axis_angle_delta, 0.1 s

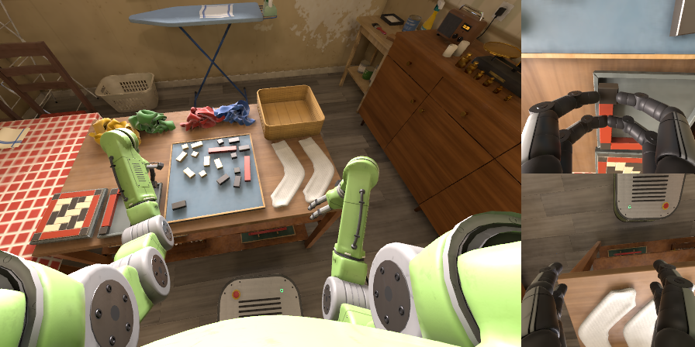R 359 -285 72, 0 0 -100, 0 100 0, 126, tips 18 -74 147, 18 74 147, -18 74 147, -18 -74 147. L 534 424 53, -1 14 -99, -100 -8 0, 20, tips 18 17 131, 18 -18 131, -18 -6 130, -18 5 131. Base. Camera 103 -4 745, 55 -4 -84, -8 -100 0

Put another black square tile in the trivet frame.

right position: 0.0 0.0 0.0; rotation: 0.33 0.94 0.02 0.1
left position: 0.0 -0.1 -0.2; gripper: 0.5; thumb: 0.0 -0.7 -0.4; index: 0.0 1.2 -0.6; middle: 0.0 1.0 -0.6; ring: 0.0 -1.0 -0.6
base: 0.0 0.0 0.0
